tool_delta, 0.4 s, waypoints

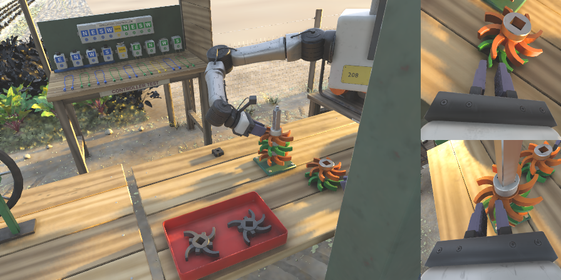R 148 551 950, 86 50 8, 10 0 -100, 18. L 396 643 733, -67 50 54, 63 0 78, 18. Base. Camera 1491, -3 52 85, 100 7 0

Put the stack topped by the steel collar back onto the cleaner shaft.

R475500448500500500500 L501500548499500501500 B500500500
